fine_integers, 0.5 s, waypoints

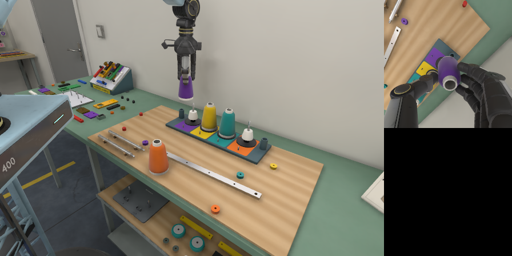R 538 557 237, 0 1 -100, 5 100 1, 50, tips 0 -34 175, 30 29 177, 0 39 178, -30 30 177. Base. Camera 531 -416 526, 3 87 -49, 100 -3 2
53830,55694,23666,853,31393,145,4961,0,-3417,17529,3034,2891,17698,0,3874,17848,-3034,2982,17692,0,0,0

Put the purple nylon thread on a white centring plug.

57211,52801,18403,1136,31355,-14,3451,0,-2704,17360,3034,2855,17688,0,2828,17677,-3034,2947,17669,3,1,-3
